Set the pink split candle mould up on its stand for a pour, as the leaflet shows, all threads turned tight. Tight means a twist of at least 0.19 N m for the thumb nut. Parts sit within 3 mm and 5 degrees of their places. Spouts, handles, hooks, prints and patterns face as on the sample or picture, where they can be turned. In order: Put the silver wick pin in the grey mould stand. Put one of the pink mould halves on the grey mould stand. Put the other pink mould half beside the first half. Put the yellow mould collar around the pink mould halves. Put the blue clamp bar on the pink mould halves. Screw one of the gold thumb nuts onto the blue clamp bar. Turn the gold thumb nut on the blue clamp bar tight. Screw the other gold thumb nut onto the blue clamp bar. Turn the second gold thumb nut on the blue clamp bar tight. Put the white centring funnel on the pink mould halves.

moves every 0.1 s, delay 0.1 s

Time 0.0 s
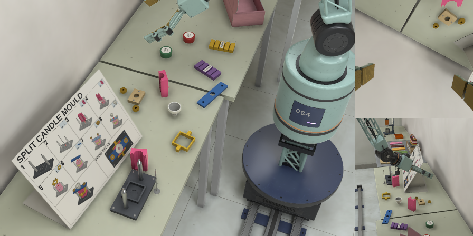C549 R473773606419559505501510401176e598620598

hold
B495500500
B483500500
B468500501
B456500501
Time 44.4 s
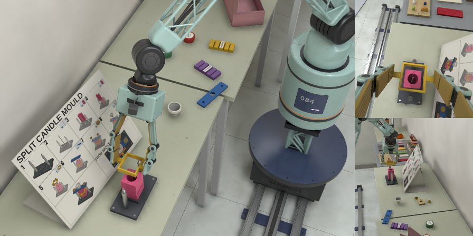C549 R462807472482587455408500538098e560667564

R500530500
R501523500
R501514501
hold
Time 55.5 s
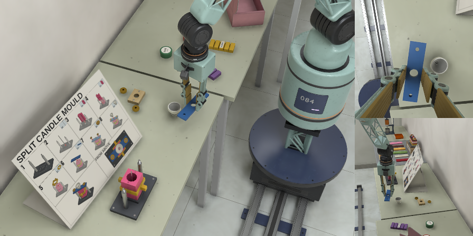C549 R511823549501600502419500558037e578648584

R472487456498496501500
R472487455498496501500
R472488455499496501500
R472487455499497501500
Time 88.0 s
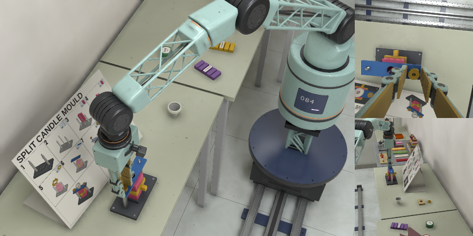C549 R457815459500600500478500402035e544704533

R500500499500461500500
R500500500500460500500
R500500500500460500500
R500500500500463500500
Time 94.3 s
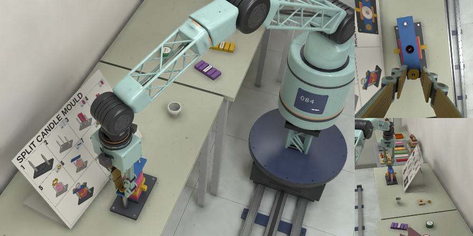C549 R457815459500600500579500439036e545704533

R500500500500460499500
R501500500500461500500
R500500500500461500500
R500499500500460500500
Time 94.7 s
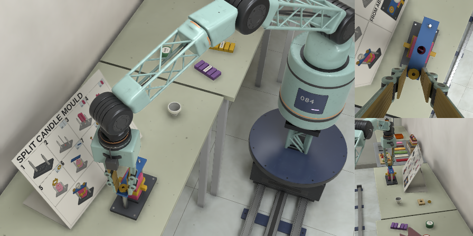C549 R457815459500600500600500501036e545704533

R499501500500460500500
R500500500500461500500
R500500500500461500500
R500500500500460500500
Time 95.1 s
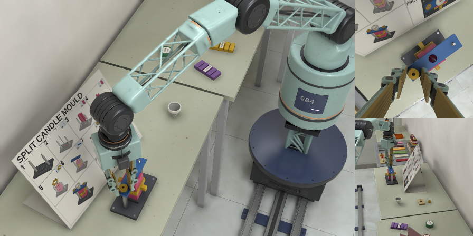C549 R456815459500600500585500552036e545704533

R500500500500460500500
R500500500500461500500
R500500500500461500500
R500500500500460500500
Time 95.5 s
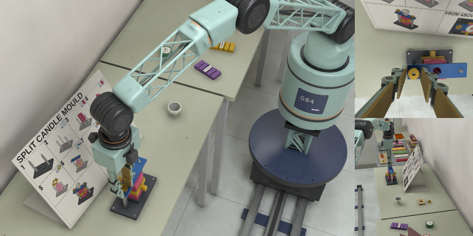C549 R457815459500600500541500591036e545704533

R500500500500460500500
R500500500500461500500
R500500500500461500500
R500500500500460500500
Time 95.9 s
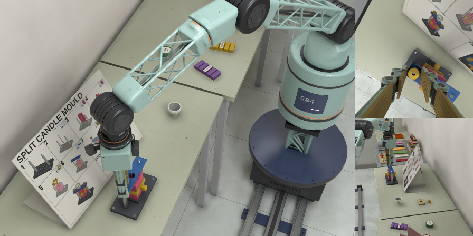C549 R457815459500600500474500596036e545704533

R500500500500460500500
R500500500500461500500
R500500500500461500500
R500500500500460500500
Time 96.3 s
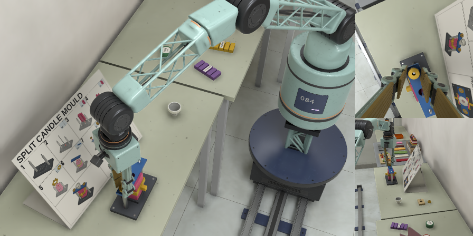C549 R457815459500600500428500570036e545704533

R500500500500460500500
R500500500500461500500
R500500500500461500500
R500500500500460500500
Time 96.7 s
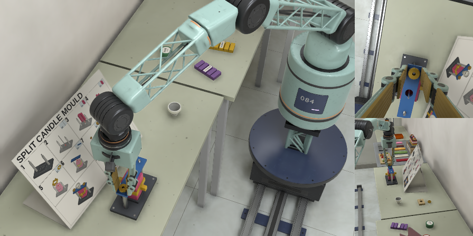C549 R457815459500600500401500517036e544704533

R500500500500460500500
R500500500500461500500
R500500500500461500500
R500500500500460500500
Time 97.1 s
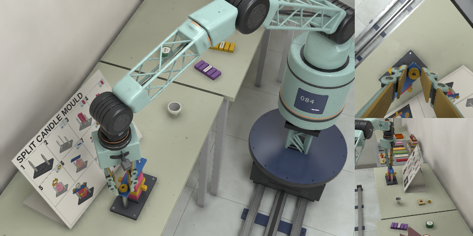C549 R456815459500600500413500451036e544704533

R500500500500460500500
R501500500500461500500
R501500500500461500500
R500500500500460500500
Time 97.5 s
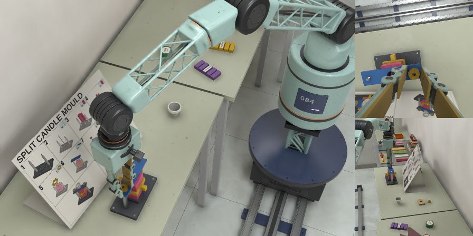C549 R457815459500600500450500413036e545704533

R499500500500460500500
R500500500500461500500
R500500500500461500500
R500500499500460500500
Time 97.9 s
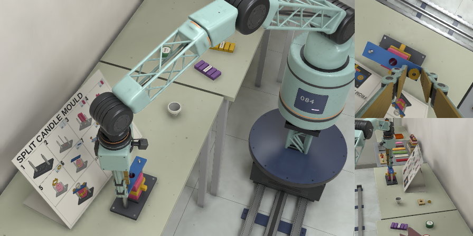C549 R457815459500600500508500400036e545704533

R500500500500463500500
R500500500500477500500
hold
hold
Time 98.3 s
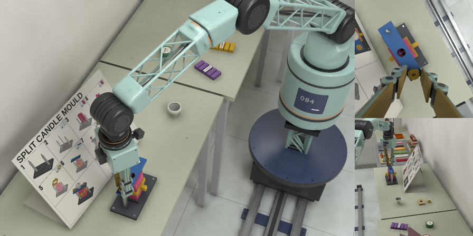C549 R457815459500600500550500413036e545705533

hold
R500500500500500500478
hold
hold
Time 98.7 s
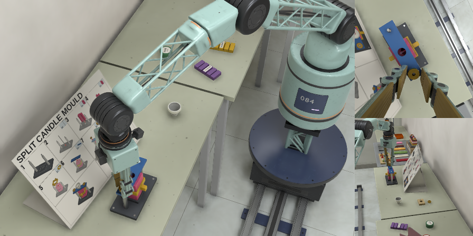C549 R457815459500600500550500413029e545705533

hold
hold
hold
R500500500500503500500
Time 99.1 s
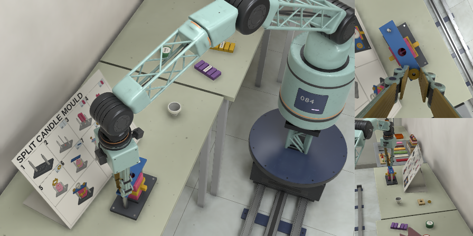C549 R457815459500600500550500413026e545705533

R500500500500517500500
R500500500500532500500
R500500500500539500500
R500500500500540500500
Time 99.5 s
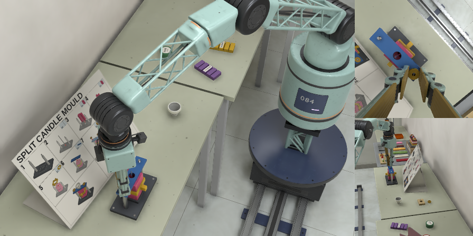C549 R457815459500600500504500400026e544705533

R500500500500539500500
R500500500500539500500
R500500500500540500500
R500500500500540500500
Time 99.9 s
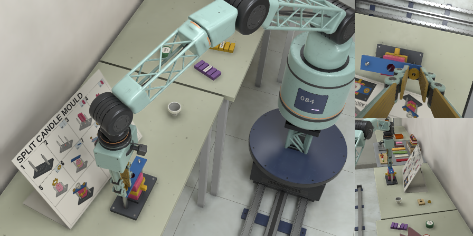C549 R457815459500600500453500412026e544705533

R500500500500540500500
R500500500500540500500
R501500500500540500500
R501500500500539500500
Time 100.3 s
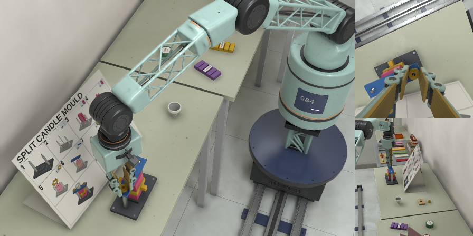C549 R456815459500600500411500455026e544705533

R501500500500539500500
R500500500501540500500
R501500500501540500500
R501500500500539500500
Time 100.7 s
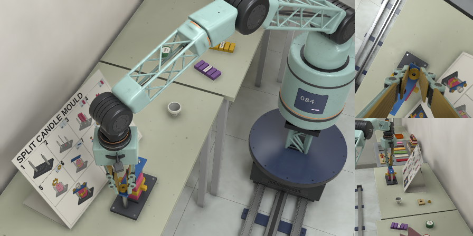C549 R456815459500600500402500521026e544705533

R501500501500539500500
R501500501500540500500
R501500500500540500500
R501500500501539500500
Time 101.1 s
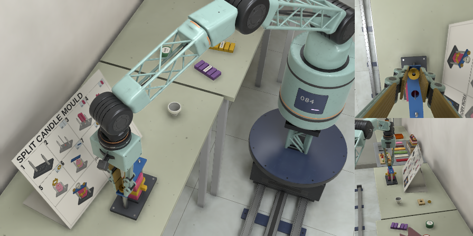C549 R456815459500600500427500568026e544704533

R501500500501539500500
R501500500501540500500
R501500500501540500500
R501500500501540500500
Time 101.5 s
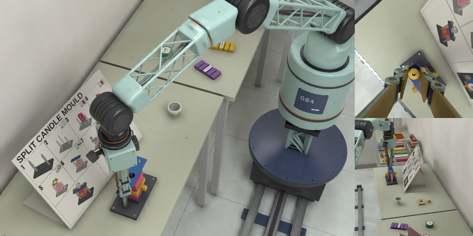C549 R456815459500600500478500598026e544704533

R501500500501539500500
R501500500501539500500
R501500500501540499500
R501500500500540499500
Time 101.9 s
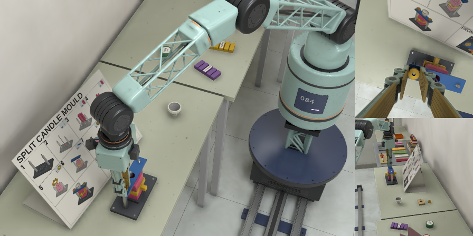C549 R456815459500600500545500589026e545704533

R501500500500539500500
R501500500501539499500
R501500500500540499500
R501500500500540500500
